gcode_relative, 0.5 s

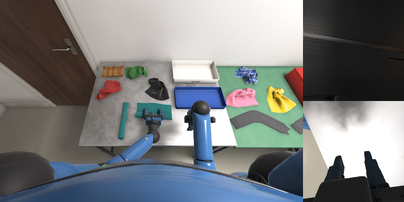R 371 -225 92, 0 0 -100, 100 -2 0, 40. L 507 -15 22, 92 -2 -38, 3 100 1, 88. Base. Head 0 60. Camera 96 0 865, 50 0 -87, 0 -100 0

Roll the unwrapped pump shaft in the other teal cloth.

T1 G91 G1 X0.0 Y0.0 Z0.0 A0.0 B0.0 C0.0 S39.3
T2 G91 G1 X-3.0 Y-0.4 Z7.9 A0.4 B0.0 C-0.1 S87.9
